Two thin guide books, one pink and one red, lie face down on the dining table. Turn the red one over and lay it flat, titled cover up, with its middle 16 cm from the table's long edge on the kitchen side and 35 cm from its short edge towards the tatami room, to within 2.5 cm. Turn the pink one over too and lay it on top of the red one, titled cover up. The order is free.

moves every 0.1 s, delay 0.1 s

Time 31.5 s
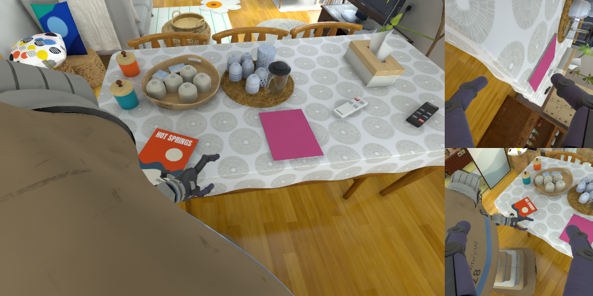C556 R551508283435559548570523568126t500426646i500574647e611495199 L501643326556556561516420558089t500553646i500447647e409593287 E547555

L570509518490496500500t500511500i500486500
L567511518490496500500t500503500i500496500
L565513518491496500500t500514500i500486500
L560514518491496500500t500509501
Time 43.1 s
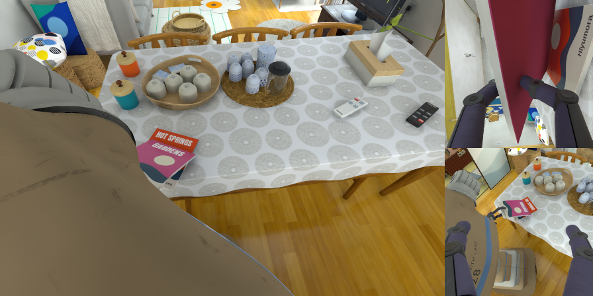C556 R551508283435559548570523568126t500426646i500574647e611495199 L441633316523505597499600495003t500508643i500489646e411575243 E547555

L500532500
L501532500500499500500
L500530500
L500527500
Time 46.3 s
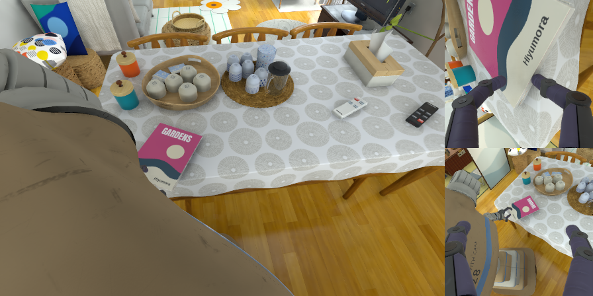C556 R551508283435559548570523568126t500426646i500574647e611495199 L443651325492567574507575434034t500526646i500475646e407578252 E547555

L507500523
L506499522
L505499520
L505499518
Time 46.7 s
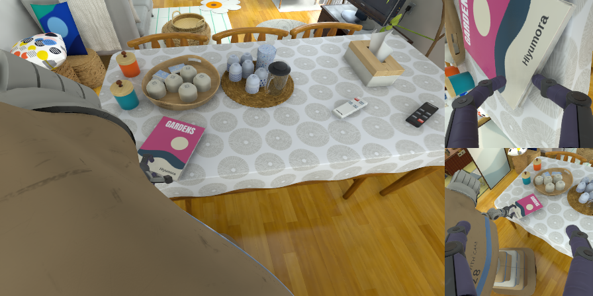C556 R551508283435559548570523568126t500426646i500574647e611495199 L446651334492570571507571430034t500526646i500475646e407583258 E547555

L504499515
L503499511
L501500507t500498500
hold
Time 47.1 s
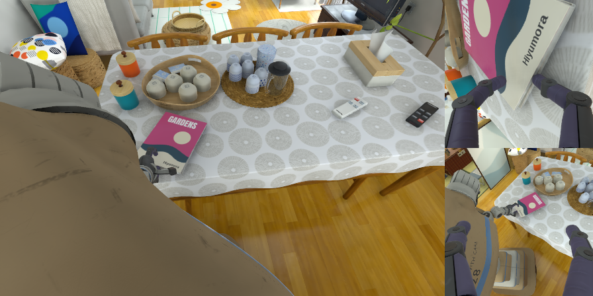C556 R551508283435559548570523568126t500426646i500574647e611495199 L448651340492570571507571430035t500527646i500475646e409587262 E547555

hold
hold
L498493492507500500500
L497484485513500501500t500505500i500494500
L499472484517500502500t500518500i500482500e506491474
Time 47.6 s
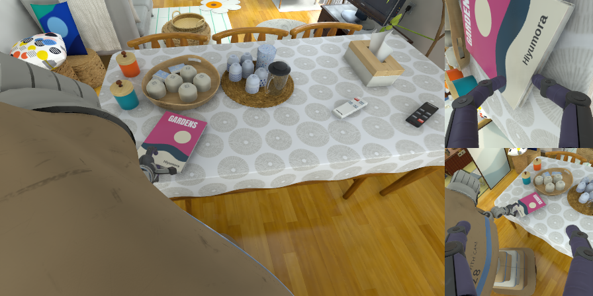C556 R551508283435559548570523568126t500426646i500574647e611495199 L448650339492567573507574433033t500525646i500475646e409587261 E547555

L502464490518499502500t500530500i500471500
L502465496513499501500t500536500i500463500
L501471499507500501500t500531500i500466499
L500482500t500518500i500477499
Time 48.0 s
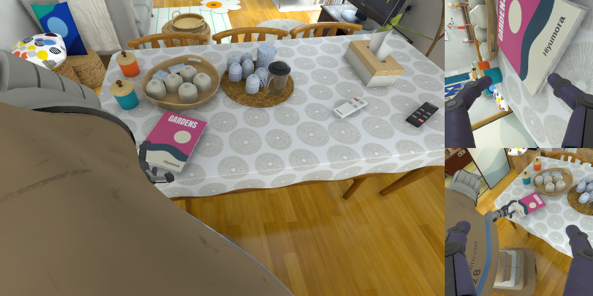C556 R551508283435559548570523568126t500426646i500574647e611495200 L448636335490550586506587450088t500554647i500449648e412583251 E547555

Lt500508500
Lt500506499
Lt500504499
Lt500501499
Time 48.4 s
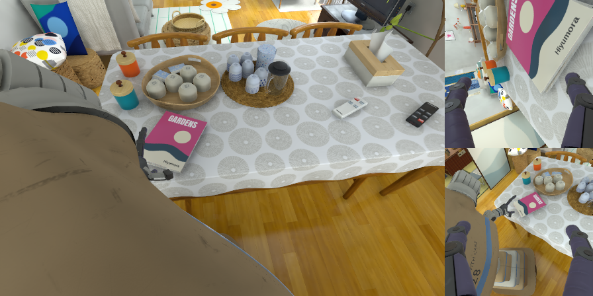C556 R551508283435559548570523568126t500426646i500574647e611495199 L448632335490548587505588453126t500573647i500426646e412582250 E547555

Lt500499500
hold
hold
hold
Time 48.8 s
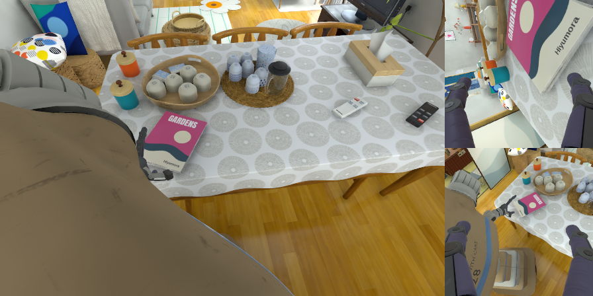C556 R551508283435559548570523568126t500426646i500574647e611495199 L448632335490548587505588453126t500575646i500426647e412582250 E547555

hold
hold
hold
hold
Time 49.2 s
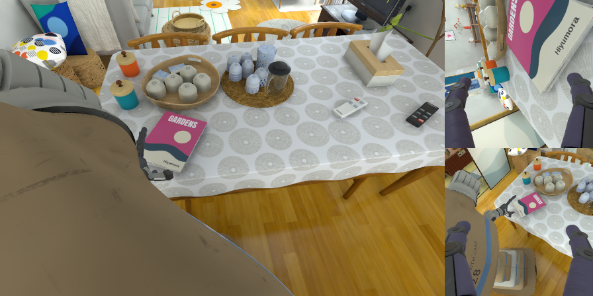C556 R551508283435559548570523568126t500426646i500574647e611495199 L448632335490548587505588453126t500575646i500426647e412582250 E547555

done
